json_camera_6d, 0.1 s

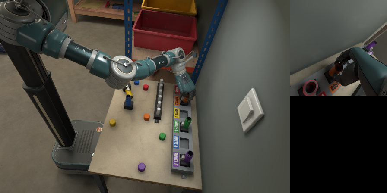R 221 -7 942, 11 60 79, 44 68 -58, 23, tips 14 26 124, 24 64 126, 5 63 126, -10 43 56, -22 41 51. Base. Camera 786, 7 -66 -75
{"arm": {"position": [0.221, -0.007, 0.942], "rotation": [0.891, -0.410, 0.193, 0.440, 0.684, -0.582], "gripper": 0.023, "thumb": [0.014, 0.026, 0.124], "index": [0.024, 0.064, 0.126], "middle": [0.005, 0.063, 0.126], "ring": [-0.010, 0.043, 0.056], "little": [-0.022, 0.041, 0.051]}, "base": [0.000, 0.000, 0.000]}

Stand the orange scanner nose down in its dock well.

{"arm": {"position": [0.221, -0.006, 0.943], "rotation": [0.892, -0.409, 0.194, 0.440, 0.684, -0.581], "gripper": 0.025, "thumb": [0.014, 0.024, 0.124], "index": [0.023, 0.066, 0.126], "middle": [0.005, 0.065, 0.126], "ring": [-0.010, 0.042, 0.056], "little": [-0.021, 0.041, 0.051]}, "base": [0.000, 0.000, 0.000]}
